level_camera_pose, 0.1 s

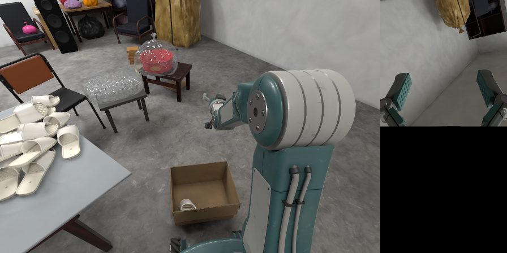R 101 456 620, -7 25 97, -95 -31 2, 70. Base. Head -6 46. Camera 1484, 0 72 70, 100 0 0
R525614405493525597405469502070 B500500500 E500500

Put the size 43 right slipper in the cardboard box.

B499501501
